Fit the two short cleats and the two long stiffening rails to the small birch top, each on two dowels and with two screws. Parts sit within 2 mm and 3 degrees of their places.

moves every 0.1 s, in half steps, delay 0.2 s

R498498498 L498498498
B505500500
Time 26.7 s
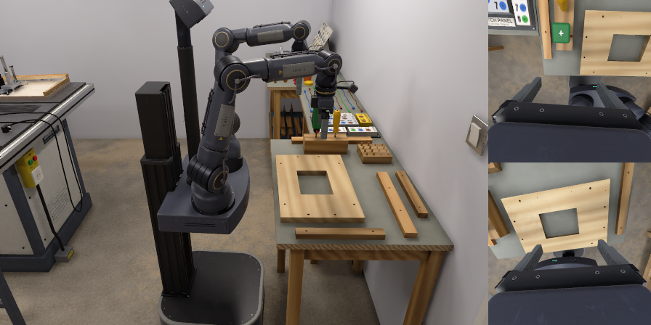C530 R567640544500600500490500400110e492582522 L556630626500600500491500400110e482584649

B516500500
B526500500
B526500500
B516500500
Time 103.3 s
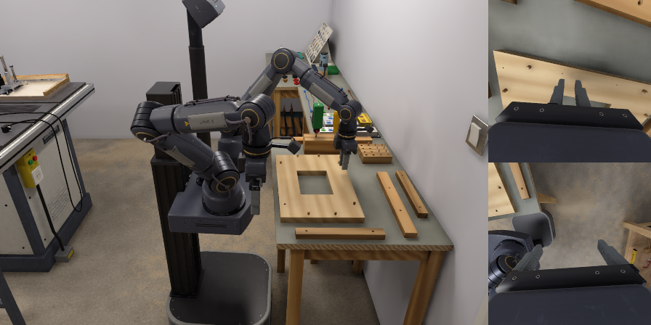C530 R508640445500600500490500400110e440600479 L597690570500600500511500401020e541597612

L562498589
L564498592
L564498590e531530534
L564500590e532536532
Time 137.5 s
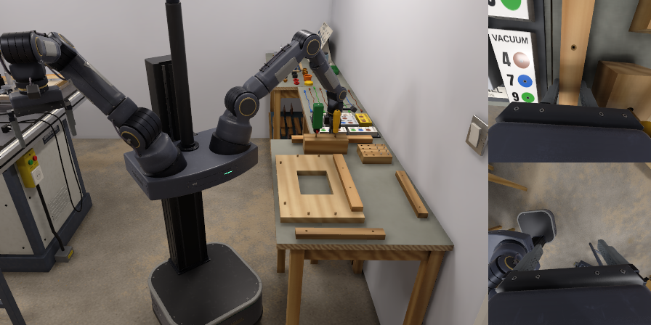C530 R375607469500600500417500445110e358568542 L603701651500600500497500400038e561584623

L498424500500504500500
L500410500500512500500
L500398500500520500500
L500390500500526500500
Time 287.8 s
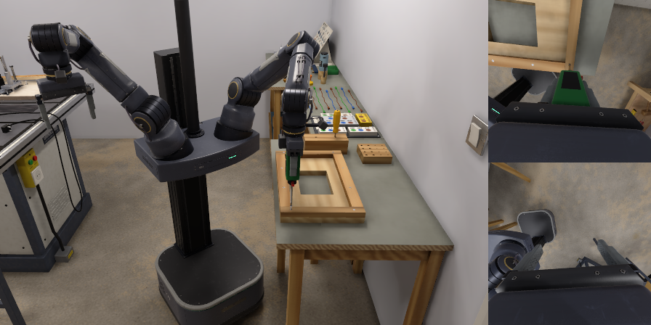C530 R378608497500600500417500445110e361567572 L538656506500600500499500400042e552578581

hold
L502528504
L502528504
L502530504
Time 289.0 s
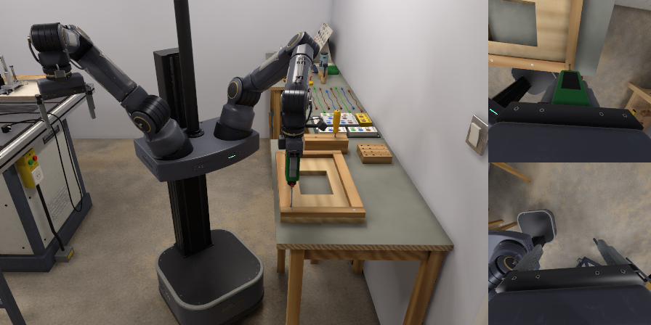C530 R378608498500600500417500445110e361567572 L537657506501600500500500400042e552579580

hold
hold
L502528504
hold
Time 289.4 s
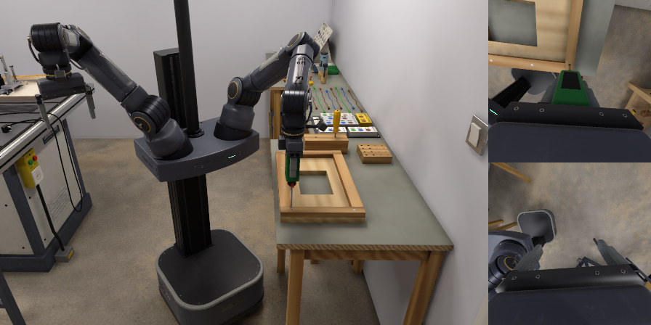C530 R378608498500600500417500445110e361567572 L537658506501600500500500400042e552579580

hold
L502528504
hold
L500528502
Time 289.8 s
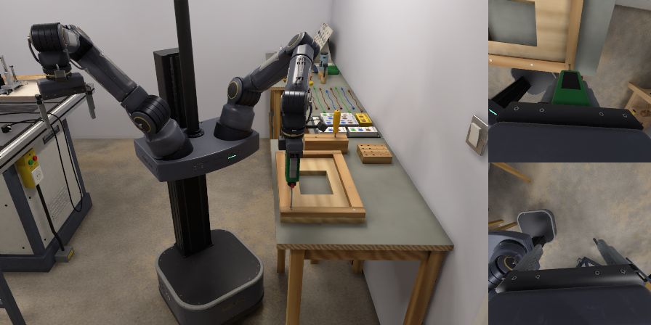C530 R378608498500600500417500445110e361567572 L537658506500600500500500400042e552579580

L500528502
L502528504
L502528504
L502528504
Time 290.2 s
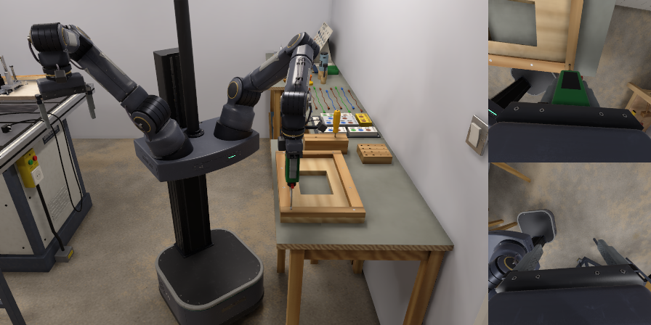C530 R378608498500600500417500445110e361567572 L537658506501600500500500400042e552579580

hold
L502530504
hold
hold
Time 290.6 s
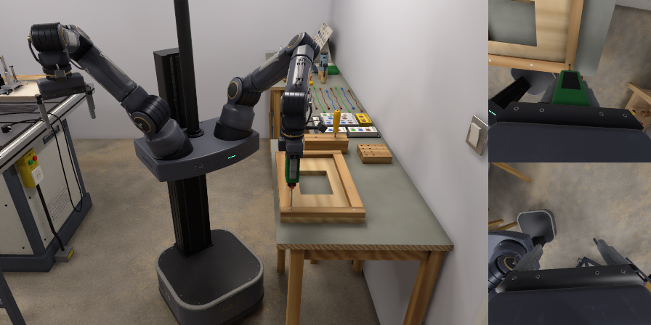C530 R378608498500600500417500445110e361567572 L537659506501600500500500400042e552579580

L502530504
hold
hold
L502530504
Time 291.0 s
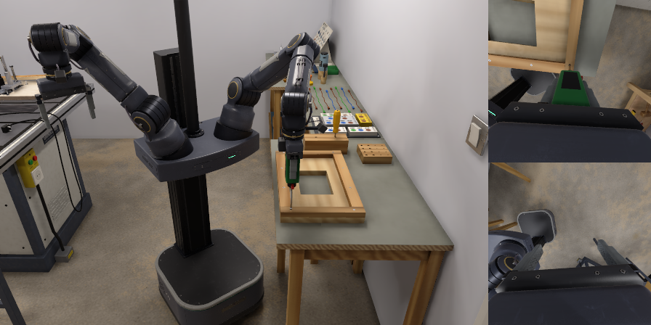C530 R378608498500600500417500445110e361567572 L537659506500600500500500400042e552579580

hold
L501530504
hold
L502530504
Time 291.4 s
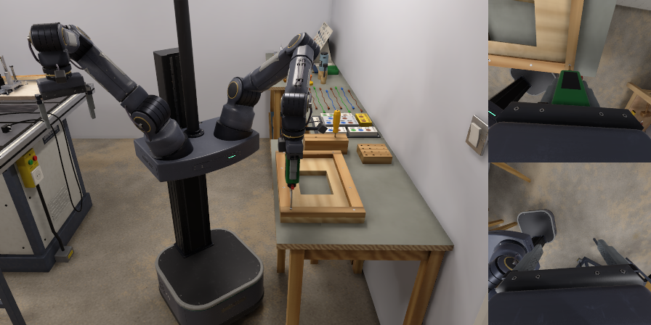C530 R378608498500600500417500445110e361567572 L537659506500600500500500400042e552579580

L502530504
L502530504
hold
L502530504
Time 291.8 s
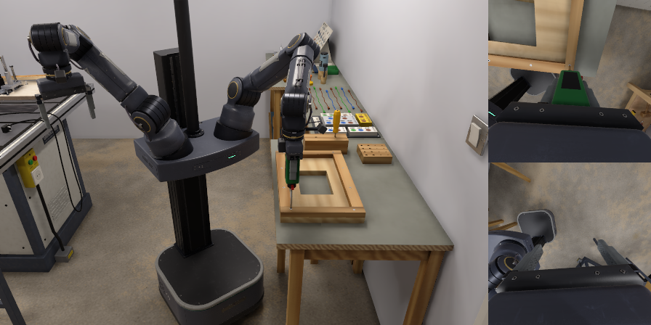C530 R378608498500600500417500445110e361567572 L537660506501600500501500400042e552579580

L502530504
hold
hold
hold
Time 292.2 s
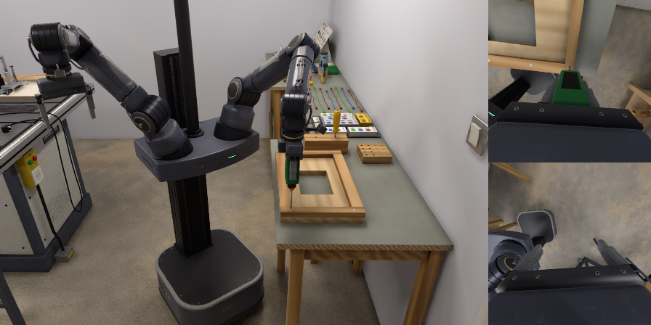C530 R378608498500600500417500445110e361567572 L537660506501600500501500400042e552579580

hold
hold
L501516504
L501504504
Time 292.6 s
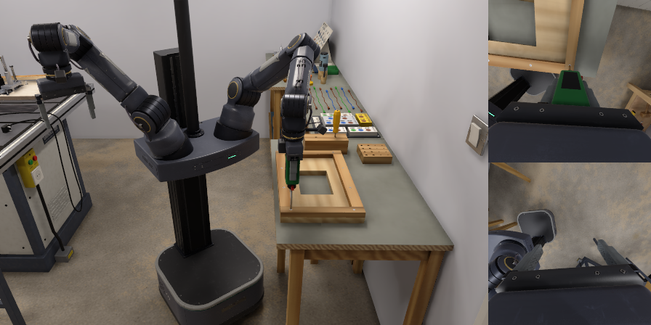C530 R378608498500600500417500445110e361567572 L538660506500600500501500400042e553580579

L501486504
L501466506
L504450518
L510442533
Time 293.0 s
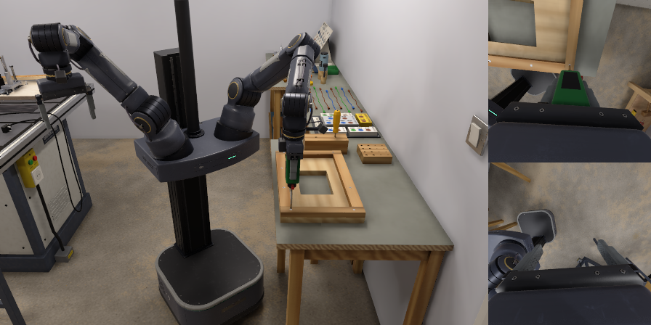C530 R378608497500600500417500445110e361567571 L538659506500600500499500400042e552579580

L520456562e512470561
L529474587
L535488600
L533494603
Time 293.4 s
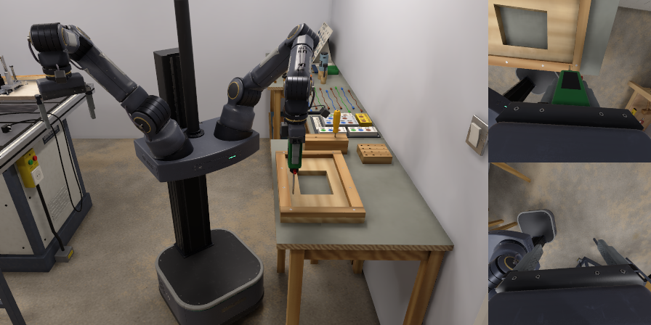C530 R378608497500600500417500445110e361567572 L541649516500600500499500400042e553573589

L533498601
L533498601
L533498603
L533498603
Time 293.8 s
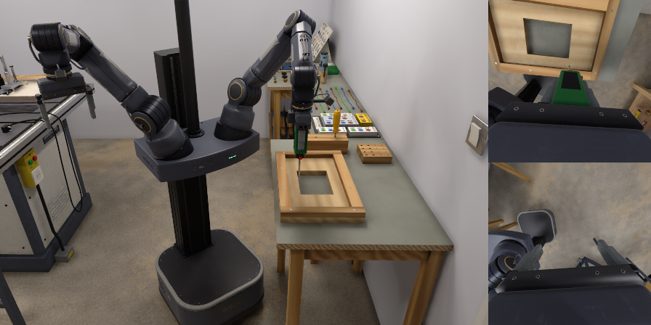C530 R378608497500600500417500445110e361567572 L548648537500600500499500400042e552565609

L533498601
L533498603
L533496601
L533496603
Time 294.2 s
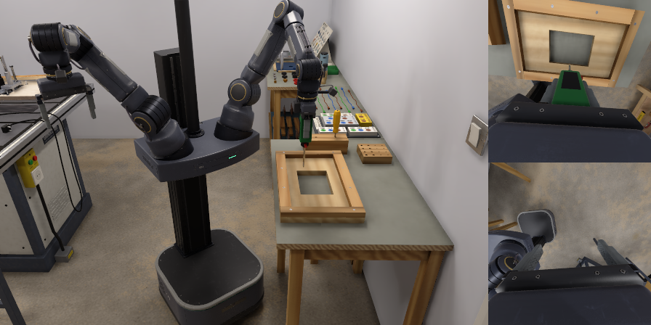C530 R378608498500600500417500445110e361567571 L555649559500600499499499400042e543558627

L533498601
L533498601
L535498602
L533498601
